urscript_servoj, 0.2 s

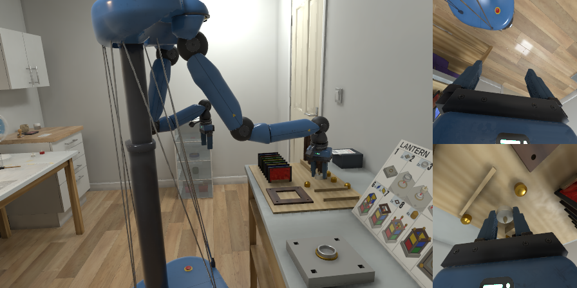R joints 15 23 73 6 -91 -51, 583 -327 62, 11 8 -99, -59 81 0, 35. L joints 9 -25 134 0 -109 -9, 271 244 110, 0 0 -100, 0 100 0, 94. Torso joints 795. Base. Camera -248 -1283 512, 34 91 -24, 93 -36 -5
servoj([0.2654, 0.4008, 1.2672, 0.1098, -1.5813, -0.8888]) # right
rq_move(159) # right
servoj([0.1494, -0.4361, 2.3405, 0.0014, -1.9036, -0.1535]) # left
rq_move(0) # left
set_torso([0.795])
set_base([0.000, 0.000, 0.0000])

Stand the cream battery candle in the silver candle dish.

servoj([0.3645, 0.3389, 1.3780, 0.1066, -1.6336, -0.8865]) # right
rq_move(171) # right
servoj([0.1492, -0.4349, 2.3394, 0.0012, -1.9039, -0.1533]) # left
set_base([0.000, 0.000, 0.0001])
